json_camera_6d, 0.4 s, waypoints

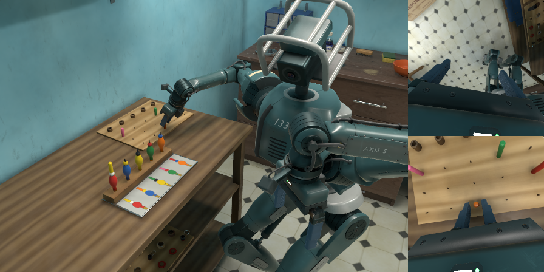R -166 -61 1572, -41 61 68, 51 -46 73, 26. L 183 173 739, 1 85 53, -33 -50 80, 110. Base. Camera 822, -2 -85 -53
{"right": {"position": [-0.166, -0.061, 1.572], "rotation": [-0.752, -0.648, 0.122, 0.513, -0.458, 0.726], "gripper": 0.026}, "left": {"position": [0.183, 0.173, 0.739], "rotation": [-0.944, 0.186, -0.272, -0.329, -0.496, 0.804], "gripper": 0.110}, "base": [0.000, 0.000, 0.000]}

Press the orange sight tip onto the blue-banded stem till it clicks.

{"right": {"position": [-0.172, -0.053, 1.582], "rotation": [-0.751, -0.649, 0.122, 0.513, -0.457, 0.727], "gripper": 0.026}, "left": {"position": [0.183, 0.173, 0.739], "rotation": [-0.944, 0.186, -0.272, -0.329, -0.496, 0.804], "gripper": 0.110}, "base": [0.000, 0.000, 0.000]}
